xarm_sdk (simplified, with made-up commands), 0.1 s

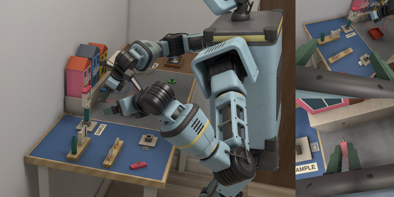R 537 96 67, 44 7 -89, 14 -99 0, 13. L 278 495 273, 68 -54 -50, -56 -82 12, 110. Base. Camera -154 1538 836, 29 -86 -43, -93 -35 7
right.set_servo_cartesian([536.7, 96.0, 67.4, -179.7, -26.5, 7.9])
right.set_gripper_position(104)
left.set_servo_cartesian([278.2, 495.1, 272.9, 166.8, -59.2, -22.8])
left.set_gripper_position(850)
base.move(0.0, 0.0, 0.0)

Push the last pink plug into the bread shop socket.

right.set_servo_cartesian([543.8, 96.8, 55.4, -179.8, -26.9, 7.8])
right.set_gripper_position(3)
left.set_servo_cartesian([278.0, 494.9, 273.2, 166.8, -59.3, -22.8])
base.move(-0.1, -0.3, 0.0)
